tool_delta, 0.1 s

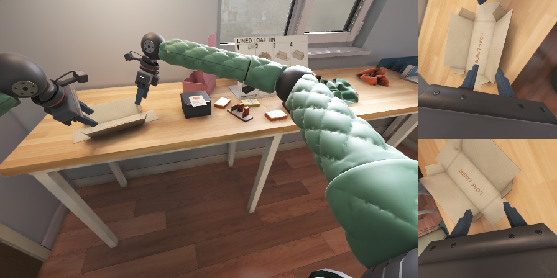R -279 319 642, -41 90 -12, -2 12 99, 69. L -385 299 465, 6 83 55, 47 46 -75, 40. Base. Camera 413, 0 64 77, 100 -1 0

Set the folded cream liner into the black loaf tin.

R498503476497501519540 L528524504517497507500 B500500500
